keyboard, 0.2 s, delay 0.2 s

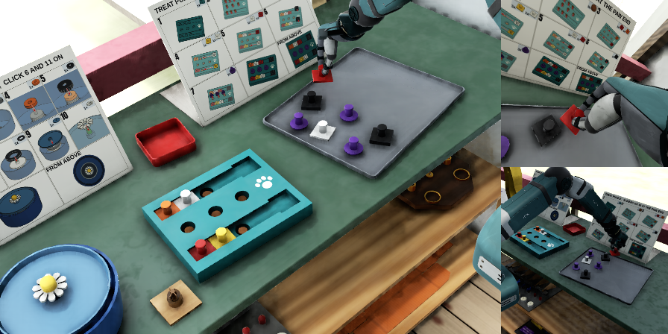R 91 877 1265, -21 98 -5, -25 0 97, 8, tips 16 30 125, 15 61 126, 7 44 68. Camera 1785, -6 68 73, 100 9 0

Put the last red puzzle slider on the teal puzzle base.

> a26 s38 q4 x8 thumb -1 0 0
